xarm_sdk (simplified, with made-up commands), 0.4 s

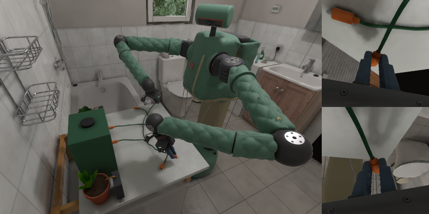R 431 -36 851, -44 -24 -87, 48 -88 0, 14. L 546 450 850, -35 36 -87, -72 -70 0, 14. Base. Camera 827 881 1511, -35 -74 -58, -91 40 3
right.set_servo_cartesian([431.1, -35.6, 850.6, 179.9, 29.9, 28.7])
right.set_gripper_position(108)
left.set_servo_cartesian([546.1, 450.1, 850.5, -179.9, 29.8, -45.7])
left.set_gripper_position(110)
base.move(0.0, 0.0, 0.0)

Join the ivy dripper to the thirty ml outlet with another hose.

right.set_servo_cartesian([473.0, -34.1, 886.1, 179.9, 29.8, 48.8])
right.set_gripper_position(0)
left.set_servo_cartesian([573.1, 431.2, 886.4, -180.1, 30.3, -63.2])
left.set_gripper_position(3)
base.move(0.1, 0.0, 0.0)
